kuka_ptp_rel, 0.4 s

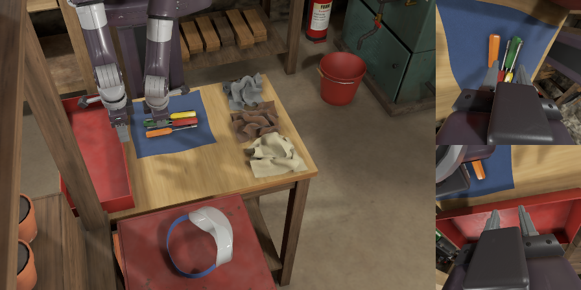R joints -4 44 33 74 0 31 -87, 486 -158 910, -4 0 -100, 100 1 -4, 43. L joints -28 73 7 68 13 55 -72, 404 -39 865, -41 0 -91, -91 0 41, 41. Torso joints 814. Base. Camera 1479 -89 1874, -66 15 -74, 25 97 -3

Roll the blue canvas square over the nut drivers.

R: PTP_REL {A1 -1.89, A2 0.23, A3 0.92, A4 0.22, A5 -0.31, A6 -2.78, A7 2.18}
R: GRIP(39.6)
L: PTP_REL {A1 2.42, A2 -7.69, A3 3.39, A4 8.07, A5 -3.50, A6 -11.78, A7 -0.57}
L: GRIP(33.7)
